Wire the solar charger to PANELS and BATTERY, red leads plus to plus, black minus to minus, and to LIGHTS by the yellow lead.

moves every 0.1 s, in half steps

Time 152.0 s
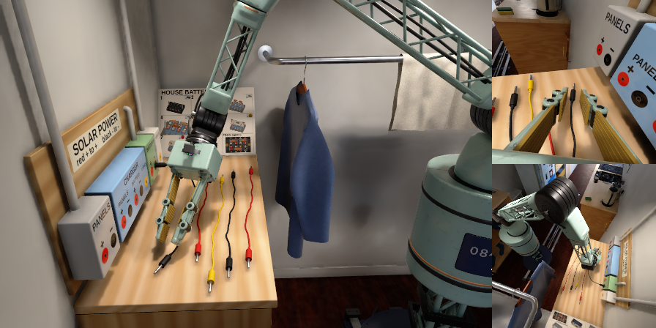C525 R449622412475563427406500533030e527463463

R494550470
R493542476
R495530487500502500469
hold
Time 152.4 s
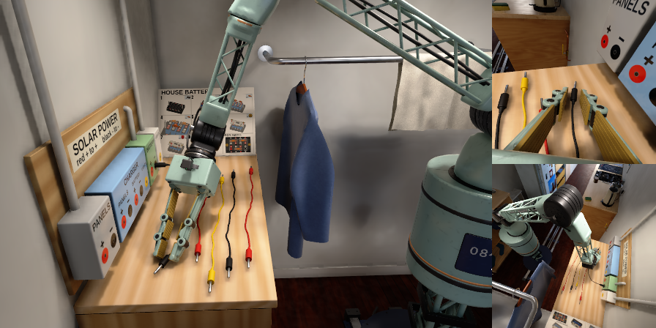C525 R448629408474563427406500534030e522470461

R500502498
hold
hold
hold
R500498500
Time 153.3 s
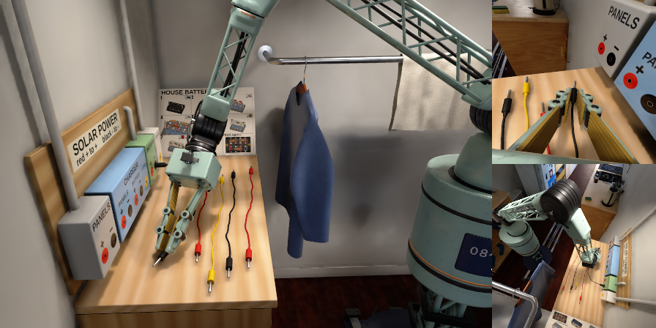C525 R448622408472563428407500536014e526464460

R501424535500528500500
R501446553498544500500
R502470566498554500500
R503482568500554500500
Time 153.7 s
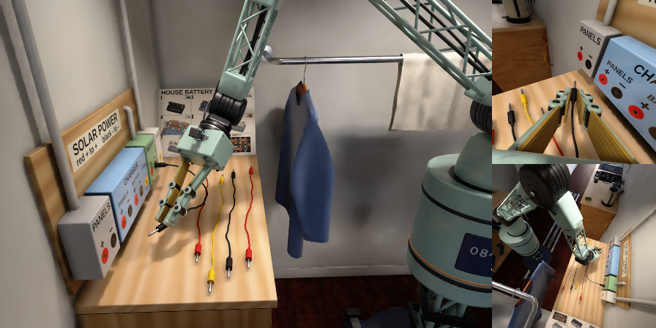C525 R448610418454562437420501560014e537450461

R504488566502554500500
R502488566502554500500
R502490564502554498500
R500490564502554498500
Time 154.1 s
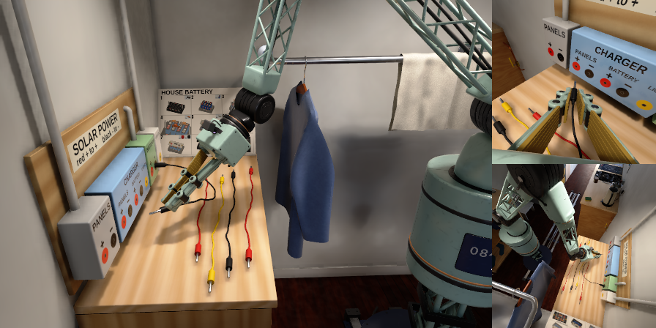C525 R449607432434562458448501585014e543443460

R502488564502554500500
R500490566504556501500
R494492562504554501500
R487496559504550499500
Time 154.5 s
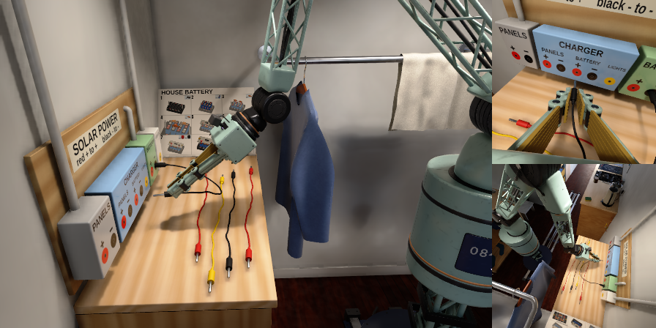C525 R449605445423562485482501598014e546439453

R476506542504536499500
R467512517502520498500
R471512502502508500500
hold
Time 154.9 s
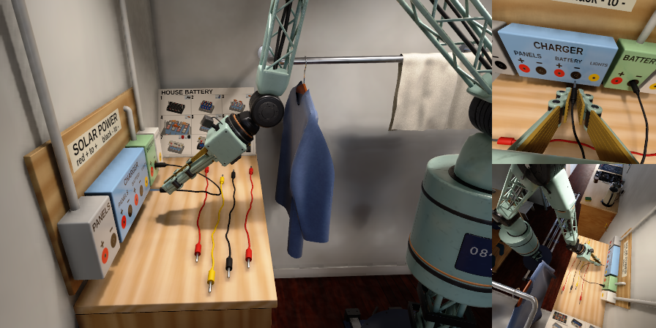C525 R444607451422563498498501600014e544440448

hold
hold
hold
hold
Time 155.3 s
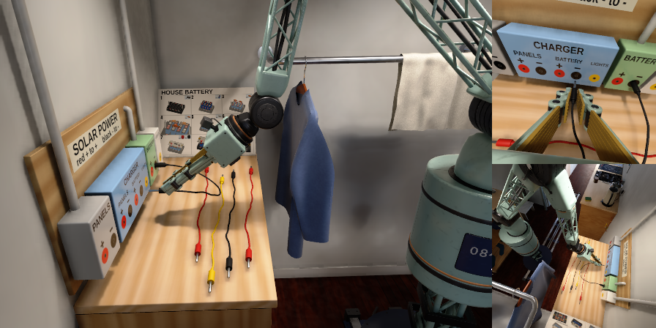C525 R443607450422562499499500600014e543441448

R483500502
R471500504502498500500
R467500503
R473498500
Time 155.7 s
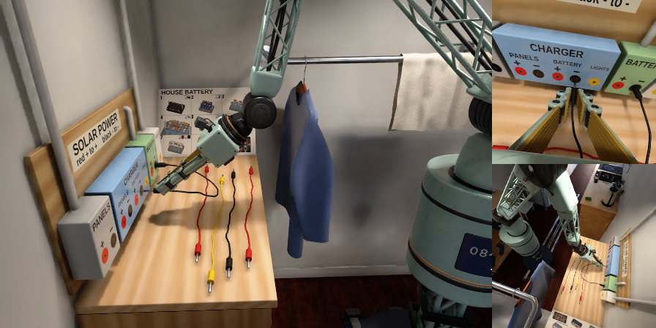C525 R439607451422563499498499600014e542442448

R478498499
R478500499
R480500500500500502500
R476500499499500504500
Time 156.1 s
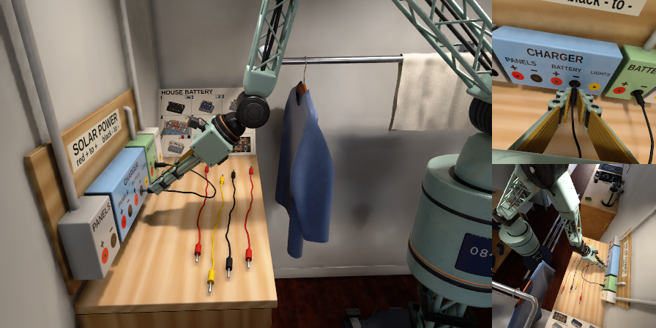C525 R435606451422563499498499600014e541443448

R473500500
R475498501
R469500501
R465500501501500506500
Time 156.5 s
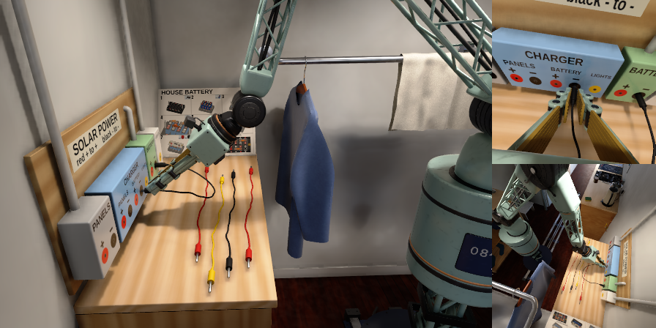C525 R433606451423563498497500600014e541443448

R463502500
R473500500
R477500501
hold
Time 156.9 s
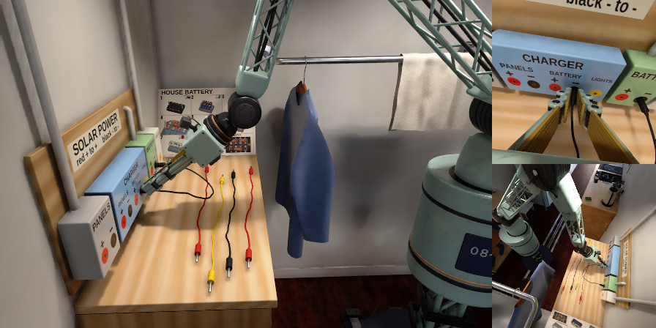C525 R430606450422563498497499600014e540444448

hold
hold
R489500502499500504500
R496500501500500502516
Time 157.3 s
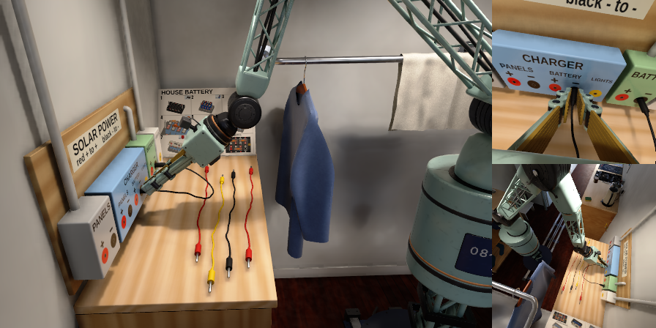C525 R430606450422563498497500600014e540444448

R498500502
hold
hold
R504498499500500500500
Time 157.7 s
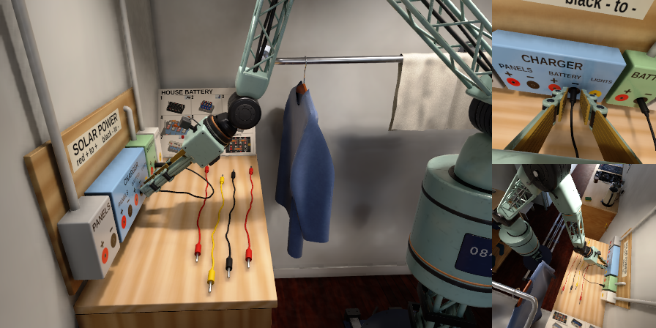C525 R430607451422562498497500600030e540444448

R516488500
R530476504500504500500
R546466524500516500500
R550468544500528500500
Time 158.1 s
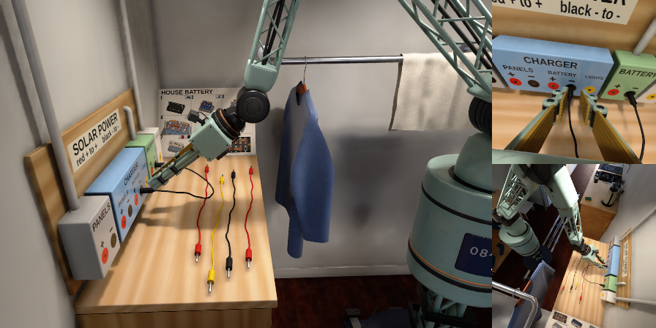C525 R436601454422562503504500600030e544440447

R545478563500540500500
R535492573500548498500
R526500577502552498500
R526502577502554498500
